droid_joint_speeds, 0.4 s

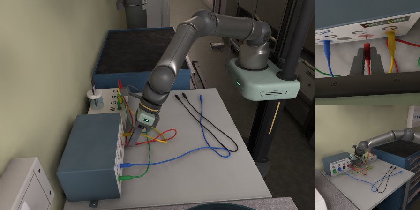R joints -25 69 48 52 111 -51 -102, 649 529 58, 46 23 -86, 0 -97 -26, 10. Torso joints 534. Camera 589 1093 587, -4 -82 -57, -100 7 -3

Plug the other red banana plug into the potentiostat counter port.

[-0.02, 0.06, 0.02, -0.15, 0.03, -0.04, -0.12, 1.00, 0.000]
